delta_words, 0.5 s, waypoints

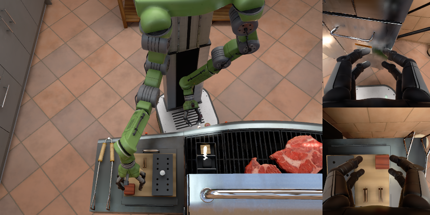R -191 1311 236, 0 91 -42, -100 0 1, 61, tips 19 -39 146, 18 39 147, -18 39 147, -18 -39 147. L 131 1650 667, 17 50 -85, -98 0 -19, 28, tips 18 22 147, 18 -22 147, -18 -22 147, -18 22 147. Base. Camera 2318, -4 90 43, 100 4 0

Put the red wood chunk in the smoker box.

R left 20 down 10 near 9 tipnear 1 open 1t500500500i500500500m500500500r500500500 L right 0 tipaway 0 open 1t500500500i500500500m500500500r500500500 B500500500
